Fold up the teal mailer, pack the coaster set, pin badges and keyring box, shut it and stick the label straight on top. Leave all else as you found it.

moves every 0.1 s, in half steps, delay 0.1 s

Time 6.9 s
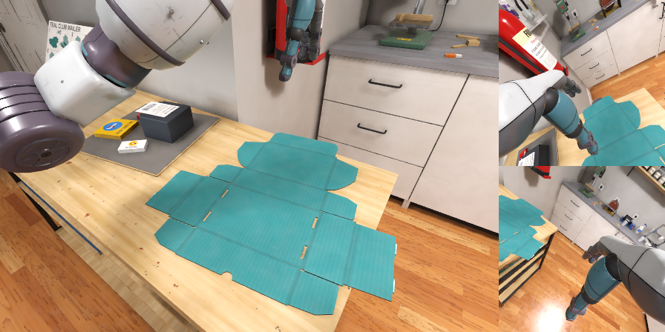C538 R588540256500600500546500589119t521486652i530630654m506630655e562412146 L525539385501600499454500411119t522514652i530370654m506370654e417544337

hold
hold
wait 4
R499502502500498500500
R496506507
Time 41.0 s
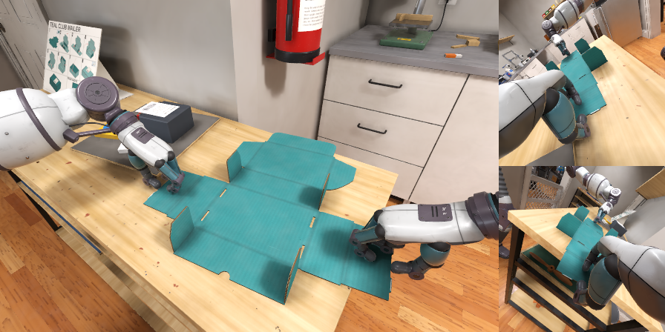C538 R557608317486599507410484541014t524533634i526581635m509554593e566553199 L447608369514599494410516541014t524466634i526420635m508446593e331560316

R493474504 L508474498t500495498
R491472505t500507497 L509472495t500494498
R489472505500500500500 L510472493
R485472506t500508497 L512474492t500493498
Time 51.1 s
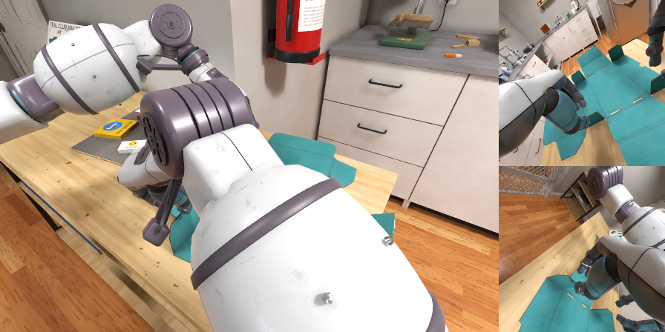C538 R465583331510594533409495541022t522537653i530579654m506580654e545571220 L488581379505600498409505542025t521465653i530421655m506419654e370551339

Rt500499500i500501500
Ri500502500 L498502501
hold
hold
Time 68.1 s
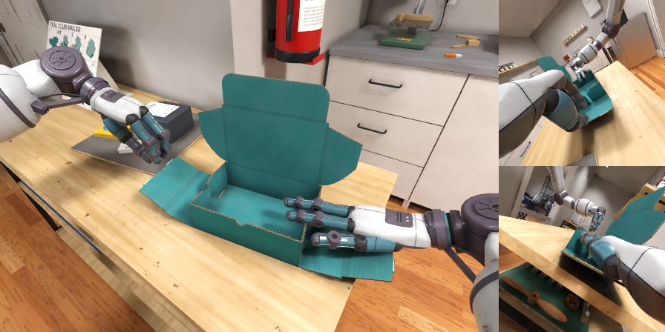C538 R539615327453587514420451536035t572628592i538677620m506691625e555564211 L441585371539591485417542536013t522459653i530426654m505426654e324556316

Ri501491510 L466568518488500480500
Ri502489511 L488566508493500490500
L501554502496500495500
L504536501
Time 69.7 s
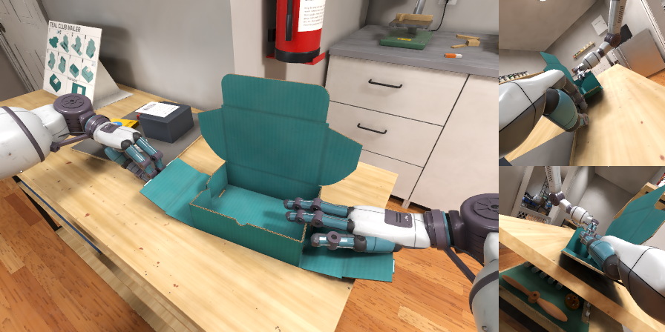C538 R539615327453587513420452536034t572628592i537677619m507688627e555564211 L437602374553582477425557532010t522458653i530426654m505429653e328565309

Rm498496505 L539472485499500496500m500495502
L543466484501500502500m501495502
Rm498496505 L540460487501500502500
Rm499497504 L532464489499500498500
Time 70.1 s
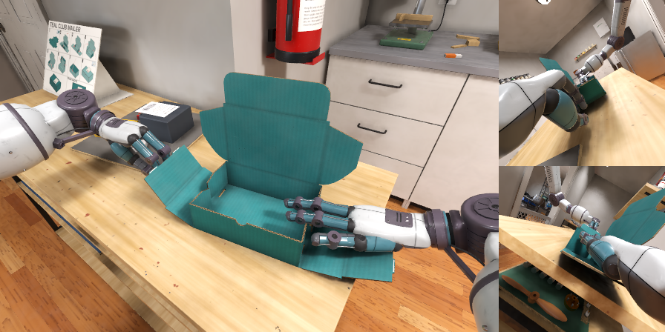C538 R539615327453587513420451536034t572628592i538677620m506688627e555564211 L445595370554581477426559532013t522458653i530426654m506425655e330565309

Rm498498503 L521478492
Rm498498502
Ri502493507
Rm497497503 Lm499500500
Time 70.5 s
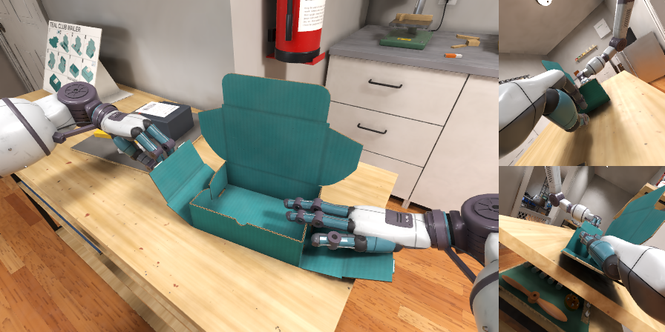C538 R539615327453587513420451536034t572628592i538677619m507689626e555564211 L448591369555580476426560532013t522458653i530426654m506425655e330565309

Rm497498503
Rm497497504
Ri503493508m497497504 L503502503
hold
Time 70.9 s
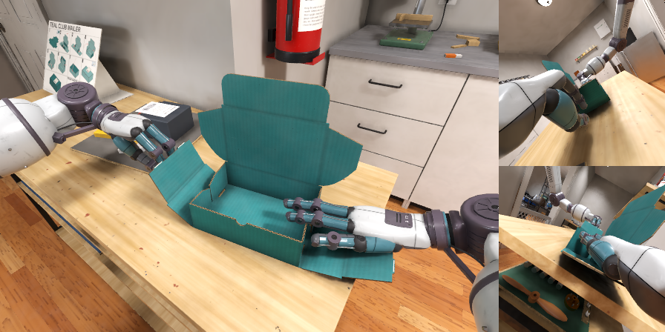C538 R539615327453587513420452536035t572628592i537677620m507690625e555564211 L448591369555580476427560532013t522458653i530426654m506425655e330565309

hold
Ri503493508m496496505 Lm500501499
hold
hold
Rm496496505 L515490496497500497500t500504500i500496500m500495500
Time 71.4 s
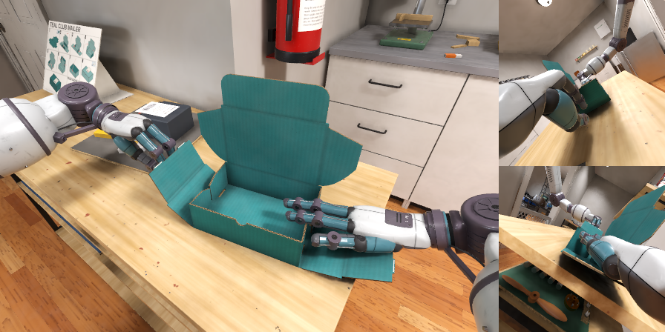C538 R539615327453587514420451536036t572628592i537678619m507691625e555564211 L448591369555580476427560532012t522458653i530426654m506426654e331565309

L528478490496500493500
Rm496496504 L535474486495500489500m500494500
Rm496497504 L535478486494500487500m500496501
Rm496496504 L539482485494500487500
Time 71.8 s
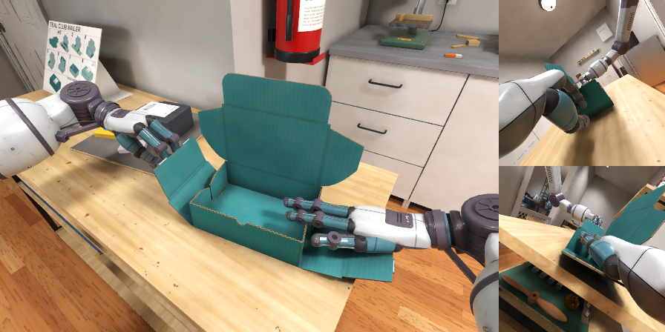C538 R539615327453587514420451535035t572628592i537678619m507691625e555564211 L453587367559577475429564530020t521462653i530422654m506422654e333567309

Rm496495505 L544482486494500487500m501498501
Ri504492508m495494507 L549488482e527512499
Rm495494507 L551498481e523508502
Ri504494506m495495505 L551508481m500500501e525510499
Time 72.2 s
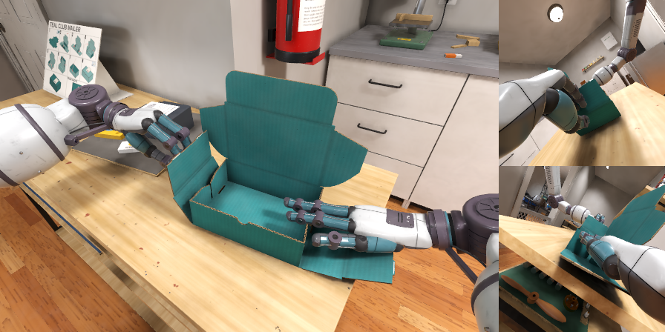C538 R539614327453587515420451535035t572628592i537676621m507691625e555564211 L462583363565571472435571528021t521462653i530422654m506420654e338571307

Ri504496504m495494506 L549516482e526514497
Rm495495504 L543518484e523512500
Ri504497504m495493506 L538518487501500504500m499500500
Ri504497504m495495504 L531518491503500510500
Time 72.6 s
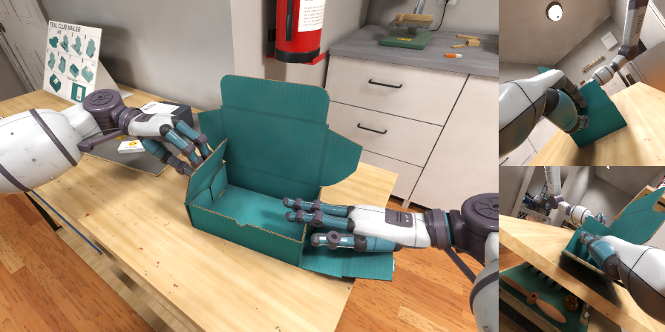C538 R539614327453587515420451534034t572628592i537675622m507690625e555564211 L471585359565571472435571528020t521462653i530423654m506421655e343573307

Ri504496504m495493505 L526516495506500513500
Ri504497504m495496502 L520516496510500520500i500498501
Ri504496504m496497500 L516514498512500528500m500499501
Ri504494507 L514510498513500532500
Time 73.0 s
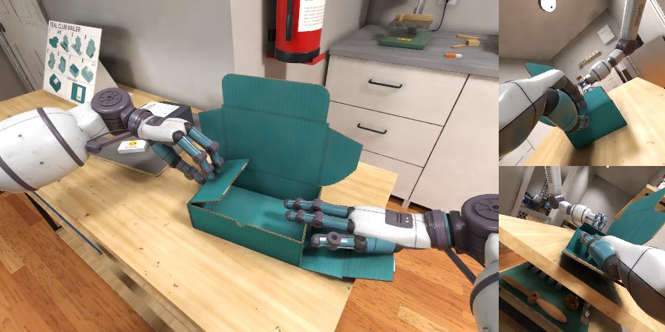C538 R539615327453587514420451535034t572628592i538679617m504687628e555564211 L475587357558577474429564531020t521462653i530422654m506422654e345572310

Ri504494507m498501498 L510514497513498532500
Ri503492508m499502497 L510522497513498532500
Ri503492509m500503497 L508530500511500530500
Ri502490510m501497505 L508534500510500526500m500499502
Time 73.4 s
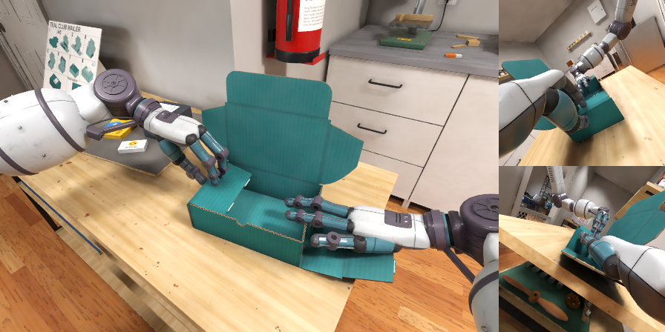C538 R539616327453588513420452536036t572628592i539680616m503690623e555564211 L477589357541590483418544536021t521462653i530421655m506421654e344565317

Ri502492509m502496507 L506532500508500523500
Ri501491510m502494508 L502532499507500517500i500503499m500502500
Ri501491509m501495506 L501530502504500513500m500503499
Ri501491510m500497504 L499526502503500510500m500503499
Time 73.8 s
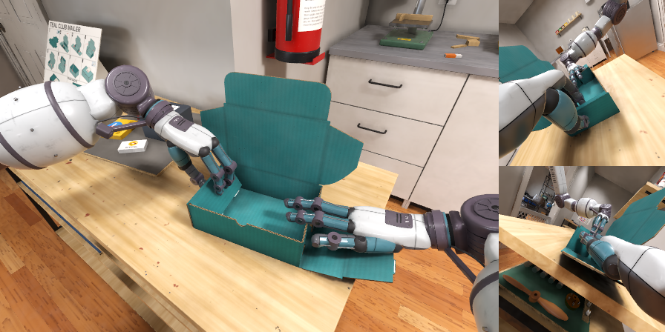C538 R540615327453587513420452536035t572628592i539678618m506690624e555564211 L478594356527596488412529538023t521462653i530420655m506419656e346563321

Ri502493509m499498503 L499522502502500506500i500503499m500503499
Rm499498503 L499516502i500503500
Ri501492510m498497505 Lm500503500
Ri501491510m498495506 Lm500502499
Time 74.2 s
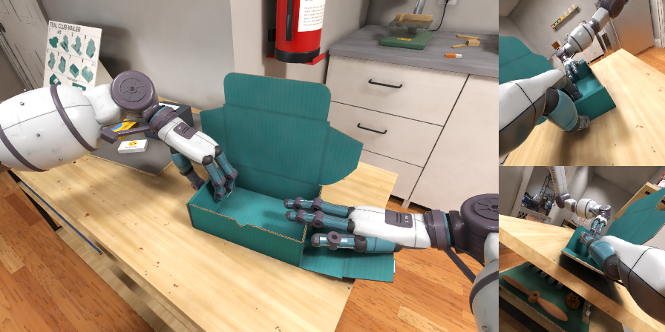C538 R540615327453587513420452536036t572628592i538679617m507690625e555564211 L478598356523597490411525539021t521462653i530422654m506421655e347563322

Ri501492509m497495505 Lm500502499
Ri502492509m497496505
Ri502492509 Lt500499501
Rm497498503 L499502502t500497501i500501500m500501500
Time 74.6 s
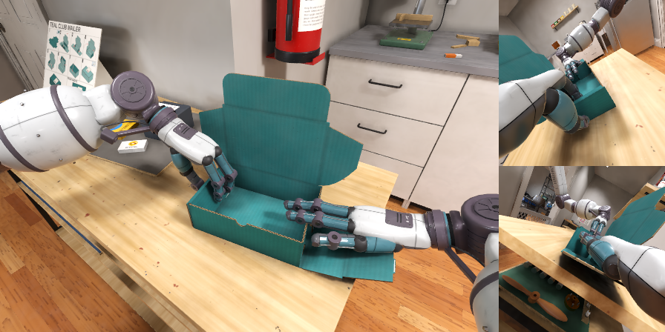C538 R539615327453587513420451536035t572628592i537679618m507688627e555564211 L478599356523597490411525539020t521462653i530422655m506422655e347563322

Ri503492509m496497503 L497502503t500496500
Rm496496504 L497502505t500494500
Rm495497503 L497502505t500497499
L497500505t500495498i500506498m500503498
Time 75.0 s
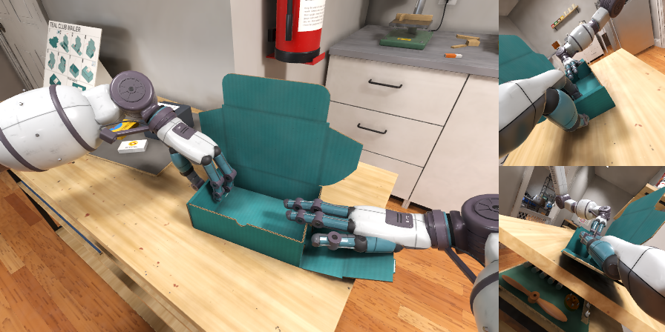C538 R539615327453587514420451535035t572628592i537679618m507689626e555564211 L477599356523597490411525539017t522459653i530422655m506422655e347563322

Rm496497503 L497500503t501487495i499512496m501506497
Ri503491508 Lt502479492i499517494m501509496
Lt502479492i499517494m501509497
Ri503490509
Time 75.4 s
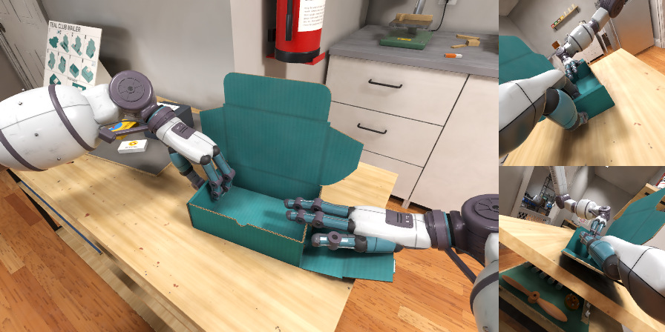C538 R539615327453587514420451536035t572628592i537679618m506689626e555564211 L477598356522597490411525539009t522453651i530424654m506423654e346563322

Ri503489510 Li500514495m500506498
Li500515495
L502502501502500506500m500507498
Ri503492508m498497504 L504506501506500515500
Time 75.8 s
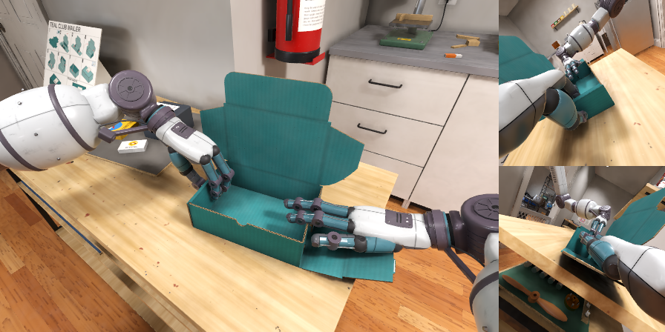C538 R539615327453587513420451536033t572628592i537674622m506689626e555564211 L476598357522597490411525539004t522451651i529427654m506426653e346563322

L506508500511500524500
Ri503493508 L508512500513500530500
L508516500514500535500
L508520500515500537500
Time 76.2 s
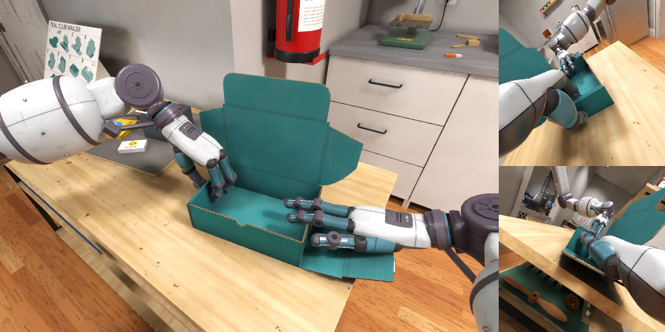C538 R539615327453587513420452536033t572628592i537674622m506690626e555564211 L477599356508600496409509540004t522451651i529428654m506427653e350560326

Ri503493508 L508524500515500537500
Ri504493507 L506526500514500535500
Ri504494507 L504526501512500528500
Ri504495506 L501524504507500517500
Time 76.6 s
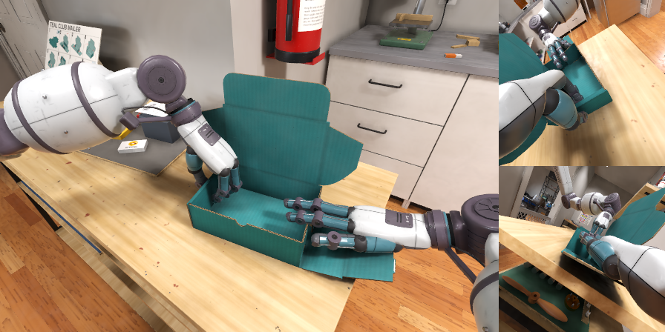C538 R539615327453587513420451536034t572628592i537676621m506690626e555564211 L478600356483598507410482539004t522453651i529428653m506428653e359556333

hold
Ri504494507 Lt502478492
hold
Ri504494507
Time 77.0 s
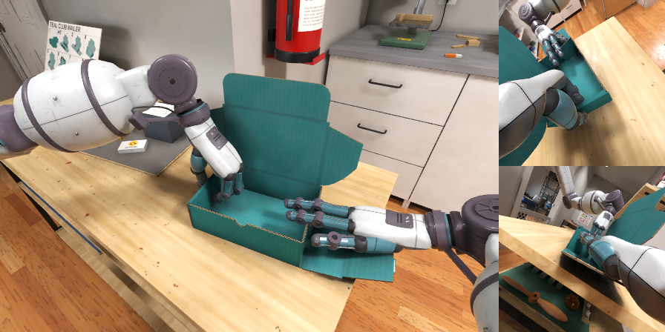C538 R539615327453587513420451536035t572628592i537678618m506690626e555564211 L478600356477597510411475538005t522454652i529429653m506428653e362555334

Ri504492509 L497524505503500512500
Rm498497504 L501526504509500524500
L499528504510500526500
L497526505
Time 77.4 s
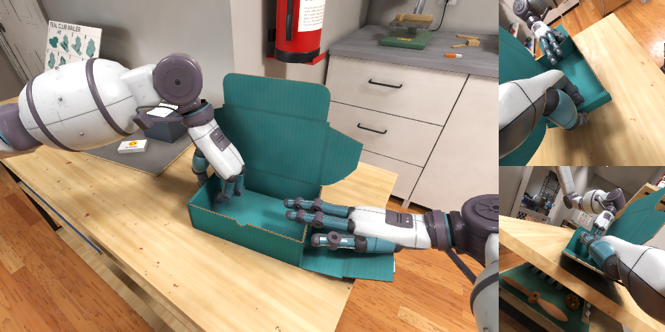C538 R539615327453587513420451536036t572628592i537679618m506690625e555564211 L478600356471595513413468538005t522455652i529430653m506428653e366554336

Rm497497504
Rm497495505
Ri504491508
L503504503500500500500
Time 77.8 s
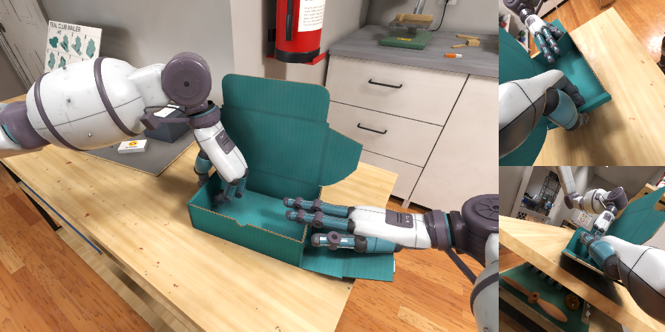C538 R539615327453587514420451536036t572628592i537678619m507691624e555564211 L478600356467593515414464537006t522456652i529430652m506428653e368554337

Ri505492507
Ri505494507
Rm496497504
Ri504494507 L502502501500500500500
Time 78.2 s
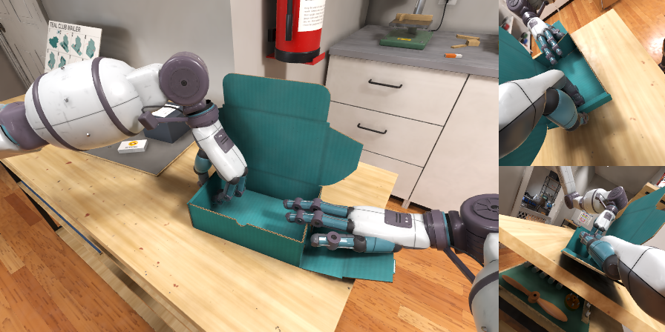C538 R539615327453587513420452536034t572628592i538676620m507689626e555564211 L478600356469594514414466537006t522455652i529430653m506428653e367554336

hold
hold
Rm496496504
Ri503493507
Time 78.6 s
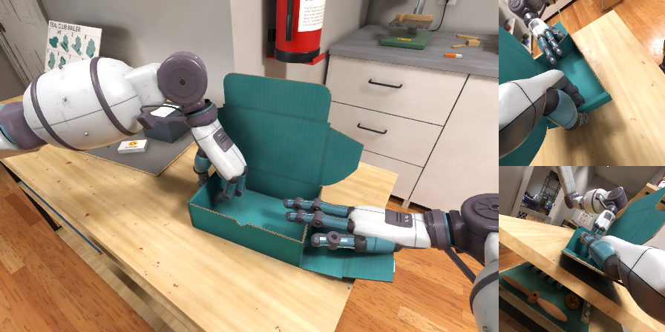C538 R539615327453587514420452536035t572628592i538677620m507690625e555564211 L478600356470595514413467537006t522455652i529430653m506428653e366554336

Rm495496504 L502502501500500500500
hold
Ri503493508m496497504
hold
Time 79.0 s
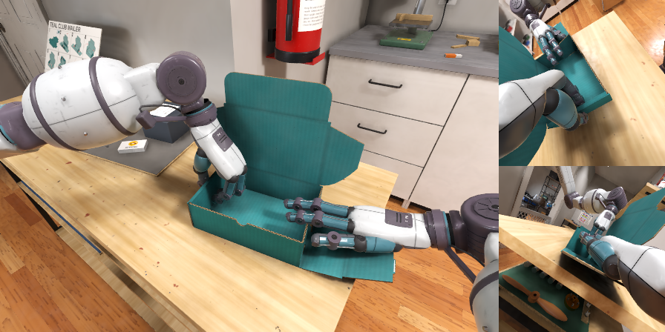C538 R539615327453587513420452536034t572628592i538676620m506689626e555564211 L478600356471595513413468537006t522455652i529430653m506428653e366554336

L501508502502500506500t501486495i500507497m500503498
R499522496496498493500i503494507 L497518503503500512500t500498500i500501500m500501500
L495524504504500515500t500501500i500499500m500499500
Rm497496504
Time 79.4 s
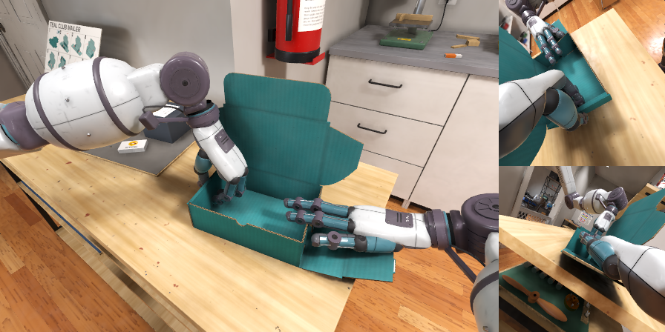C538 R540615327453587514420451535035t572628592i537677619m505690626e555564211 L478600356468594514414465537008t522457653i530429653m506428653e367554336

Ri504493507 L495518504t500500499m500499500
Ri504493507 Li500500499
Ri504493508m498497503 Lt500503500i500497500m500497500
Rm498497504 Lt500506501i500494501m500495501
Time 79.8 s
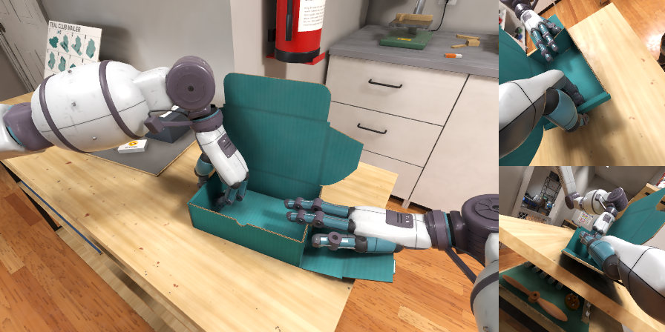C538 R540615327453587513420451535034t572628592i537677619m505689626e555564211 L478602356465592515415462537012t522458652i530426653m506425653e368554337

Lt500506501i500492502m500494501
Ri504493508 Li500491502m500494501
Rm498497504 Li500491502m500494501
L499506502i500491502
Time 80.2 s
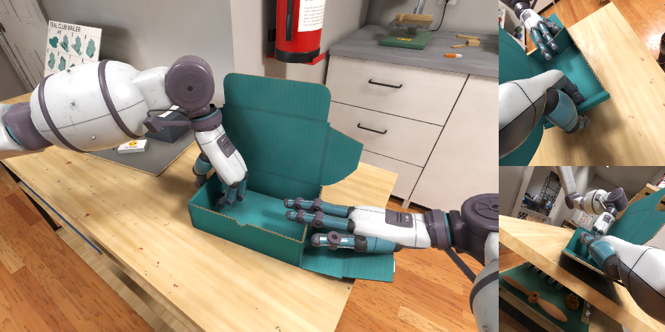C538 R539615327453587513420451535035t572628592i537678618m506690626e555564211 L477602356464592515415461537022t521464653i530423653m506420654e368554337

Li500490502
Rm497497504 L501506502
Ri505493507m497496505 L501504502i501490502m499498501
L501502502
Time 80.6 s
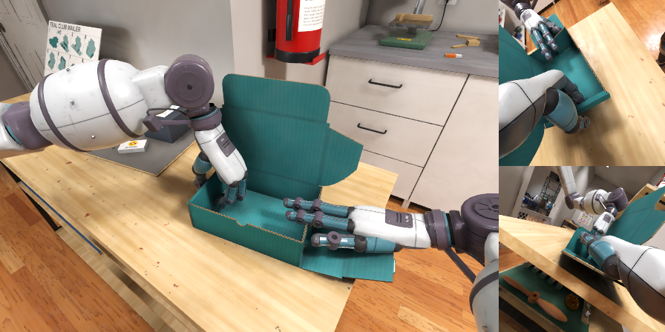C538 R539615327453587514420451535036t572628592i537678618m507692624e555564211 L477602356464592515415461537025t521464653i530420654m506418654e368553337

Ri505492507m496494507 L499492502496500493500i501491502m499500501
Ri505493507 L495470504488500472500m500502500
Ri505493507m495494506 L491450507482500457500i500499500m501504499
Rm495495505 L488440508478500452500i499507499
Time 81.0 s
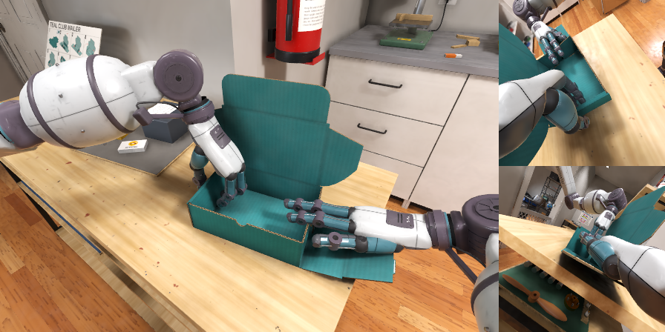C538 R540615327453587514420451535035t572628592i538676620m508691625e555564211 L478597356476597510411474539030t521464653i531411656m505416655e364554336

Rm495497503 L488442508482500459500i499509499m501505499
Ri504494507m495497503 L488448508489500476500
Rm496497503 L486460508495500491500m500504499
L479478512
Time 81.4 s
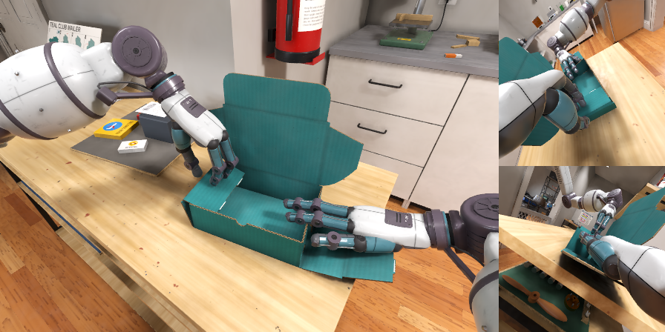C538 R539615327453587513420452535034t572628592i538677620m506689626e555564211 L476585357500600500408499540024t521464653i530419655m506421654e352555332

L477498513m500499500
Rm497496504 L486514508
L495522504
Rm497496504 L501520502
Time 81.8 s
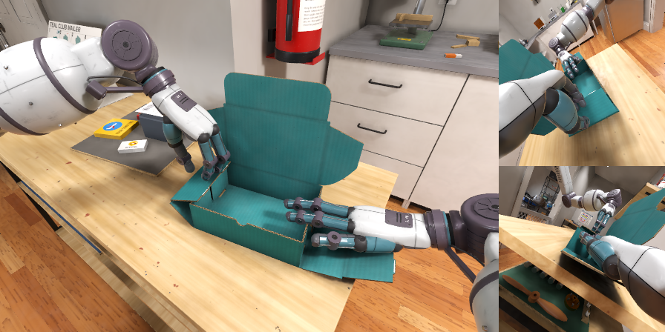C538 R539615327453587513420452536034t572628592i538677619m506688626e555564211 L472585359500600500408500540024t521464653i530420655m506420654e349553332

Rm497496505 L502514501
Rm497496505 L501514502
L501516502
Ri504494507m497497504 Li501497500
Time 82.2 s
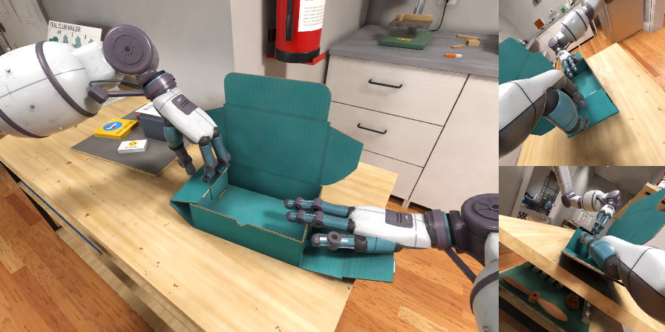C538 R539615327453587513420452536034t572628592i538677620m506688627e555564211 L472586359500600500408501540023t521464653i530422654m506420654e349554332

Rm497498503 Li501497501
L499514502501500502500i501496501
Ri504494507
Ri504494506m498496505 L499514502501500502500
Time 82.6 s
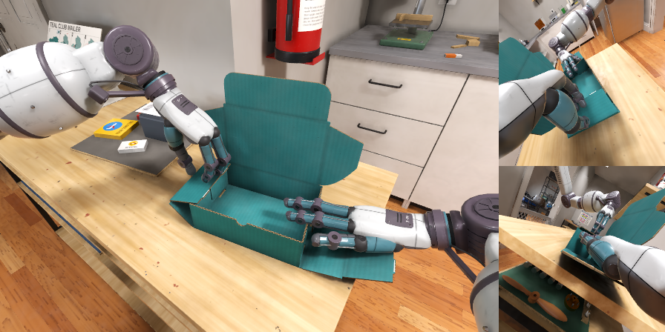C538 R539615327453587513420451536036t572628592i538678619m506691624e555564211 L472586359501600499408501540023t521464653i530422654m506420654e349554332

Ri505494506 L500516500i500496502
L500518500i500495502
Ri504494506
Li500494502
Li500493502
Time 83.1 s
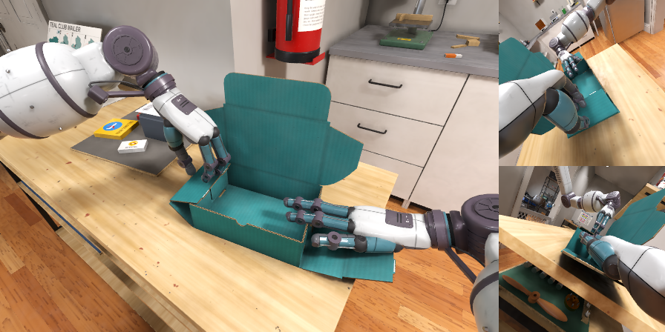C538 R539615327453587513420451536035t572628592i538676620m506692624e555564211 L472586359501600499408502540023t521464653i530422654m506420654e349554331

hold
Rm498494507 L499520502
L501522502i501492502
Rm498494507 L501524502
Rm498493507 Li501491502
Rm498493507
hold
Rm498495506 Li500490503
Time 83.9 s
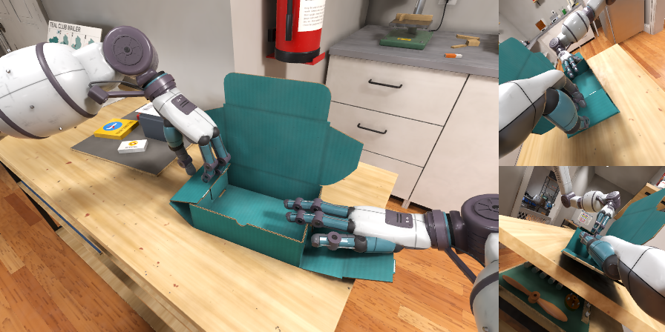C538 R539615327453587513420452536033t572628592i538677620m506688627e555564211 L472586359501600499408502540023t521464653i530422654m506420654e349554331

Rm498495506
Ri504495506m498495505 L500526500i500489503
Rm498496504 L500528500
Ri504496505m498497504
Rm498496504 Li500488503
Ri504494507m498497504
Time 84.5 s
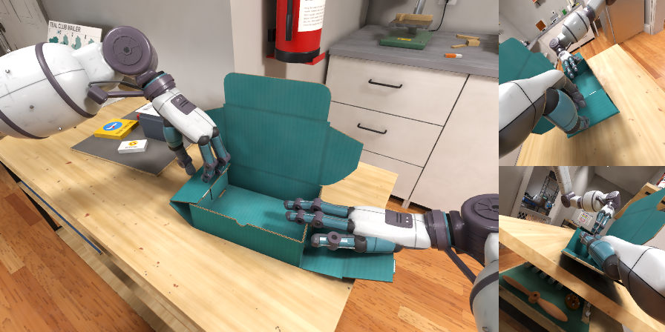C538 R539615327453587513420452536035t572628592i538678618m506689626e555564211 L472586359502600498408502540023t521464653i530422654m506420654e349554331

Rm498497504 Li500487503
Ri504494507 L501530502
Ri504493508m498497504 L501532502i501486503
Rm498496505 L501534502
hold
Rm498496505 Li500485503
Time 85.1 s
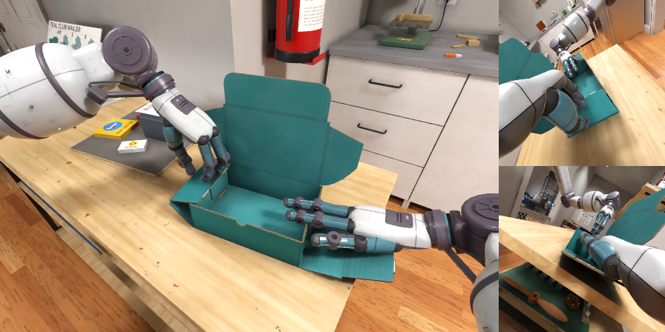C538 R539615327453587513420451536036t572628592i538678619m506691624e555564211 L472586359502600498408503540023t521464653i530422654m506420654e349554331

Ri504493507
Rm498496505
Rm498496505 L500532500t500503500i500481503m500497500
L501526502t500506500i500477502m500493500
Ri504495505m498495506 L501516502t500509500i501471501m500490500
